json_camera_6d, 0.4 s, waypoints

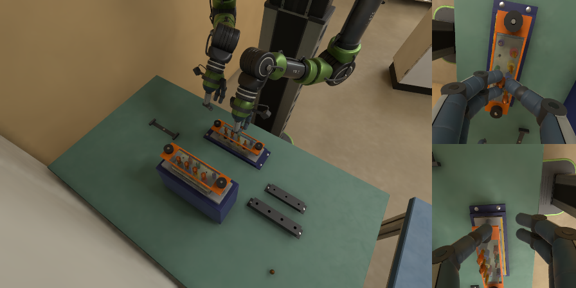R -6 -154 844, 2 53 85, 54 -72 43, 30, tips 0 -24 146, 12 23 146, -12 23 147. L 87 -58 777, 5 48 87, -51 77 -40, 1, tips 0 9 145, 12 -10 146, -12 -9 146. Base. Camera 763, -2 -53 -85
{"right": {"position": [-0.006, -0.154, 0.844], "rotation": [-0.839, -0.453, 0.301, 0.544, -0.718, 0.434], "gripper": 0.030, "thumb": [0.000, -0.024, 0.146], "index": [0.012, 0.023, 0.146], "middle": [-0.012, 0.023, 0.147]}, "left": {"position": [0.087, -0.058, 0.777], "rotation": [0.861, 0.424, -0.280, -0.506, 0.766, -0.398], "gripper": 0.001, "thumb": [0.000, 0.009, 0.145], "index": [0.012, -0.010, 0.146], "middle": [-0.012, -0.009, 0.146]}, "base": [0.000, 0.000, 0.000]}

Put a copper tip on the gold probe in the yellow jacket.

{"right": {"position": [-0.006, -0.154, 0.844], "rotation": [-0.839, -0.453, 0.302, 0.544, -0.718, 0.434], "gripper": 0.030, "thumb": [0.000, -0.024, 0.146], "index": [0.012, 0.024, 0.146], "middle": [-0.012, 0.024, 0.147]}, "left": {"position": [0.082, -0.047, 0.779], "rotation": [0.861, 0.420, -0.287, -0.507, 0.752, -0.422], "gripper": 0.001, "thumb": [0.000, 0.004, 0.143], "index": [0.012, -0.005, 0.145], "middle": [-0.012, -0.005, 0.145]}, "base": [0.000, 0.000, 0.000]}
